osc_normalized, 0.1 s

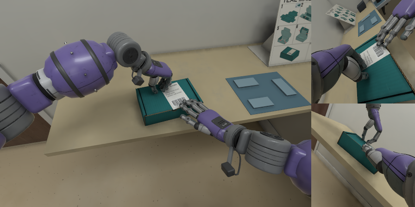R 424 -157 783, 29 15 -94, 84 43 33, 27, tips 55 104 74, 27 142 99, 5 150 104, -17 143 99. L 567 -39 840, 8 3 -100, -39 92 -1, 14, tips 15 -32 124, 21 -61 125, 4 -61 125, -12 -61 122. Base. Head -3 52. Camera 178 -4 1247, 62 -3 -78, -5 -100 0

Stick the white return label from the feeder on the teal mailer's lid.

[0.041, 0.031, 0.014, -0.004, -0.005, 0.013, 0.44, 0.000, 0.000, 0.000, 0.000, 0.000, 0.000, 0.000, 0.018, -0.015, -0.004, 0.002, -0.008, 0.000, 0.000, 0.000, 0.000, 0.000, 0.000, 0.69, 0.000, 0.000, 0.000, 0.000, 0.000, 0.000, 0.000, 0.000, 0.000, 0.000, 0.000, 0.000, 0.000, 0.000, 0.000, 0.000, 0.000]
